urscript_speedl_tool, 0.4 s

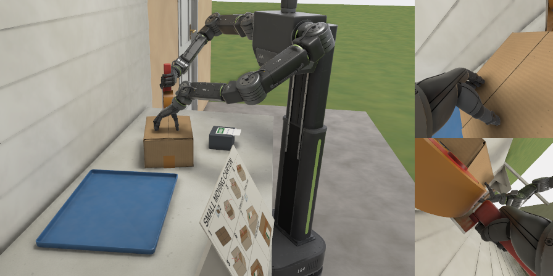R -227 464 1721, -86 10 -50, 51 23 -83, 0, tips 30 54 86, 16 27 65, 5 25 65, -7 22 63, -18 23 63. L -164 598 1494, 0 100 0, 100 0 -8, 74, tips 11 4 105, 17 -83 106, 3 -83 105, -11 -85 102, -23 -84 88. Base. Camera 746, 1 40 92, 100 -1 0

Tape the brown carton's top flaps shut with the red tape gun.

speedl(in_tool([-0.012, 0.038, 0.018, 0.00, 0.00, 0.00]), a=5) # right
rq_move(255) # right
set_thumb([0.000, 0.000, 0.000]) # right
set_index([0.000, 0.000, 0.000]) # right
set_middle([0.000, 0.000, 0.000]) # right
set_ring([0.000, 0.000, 0.000]) # right
set_little([0.000, 0.000, 0.000]) # right
speedl(in_tool([0.000, 0.000, 0.000, 0.00, 0.00, 0.00]), a=5) # left
rq_move(5) # left
set_thumb([0.002, 0.003, 0.000]) # left
set_index([0.000, 0.000, 0.000]) # left
set_middle([0.000, -0.002, 0.001]) # left
set_ring([0.000, 0.000, 0.000]) # left
set_little([0.000, 0.000, 0.000]) # left
set_base([0.000, 0.000, 0.000])
